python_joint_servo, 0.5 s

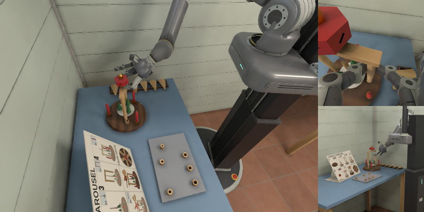R joints 56 69 33 120 -23 -34 60, 629 -72 188, 72 28 -64, 37 -93 0, 11, tips 0 -18 175, 30 107 171, 0 16 177, -30 105 172. Torso joints 969. Base. Camera 473 573 774, -4 -65 -76, -100 -1 6
arm.servo_j([0.969, 1.202, 0.583, 2.087, -0.406, -0.597, 1.056])
arm.gripper.move(0.011)
arm.move_thumb(0.000, -0.018, 0.175)
arm.move_index(0.030, 0.107, 0.171)
arm.move_middle(0.000, 0.016, 0.177)
arm.move_ring(-0.030, 0.105, 0.172)
torso.move(0.969)
base.move(0.000, 0.000, 0.000)

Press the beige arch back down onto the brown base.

arm.servo_j([1.009, 1.224, 0.618, 2.053, -0.548, -0.514, 1.063])
arm.gripper.move(0.000)
arm.move_thumb(0.000, 0.004, 0.165)
arm.move_index(0.030, 0.103, 0.173)
arm.move_middle(0.000, -0.017, 0.159)
arm.move_ring(-0.030, 0.109, 0.170)
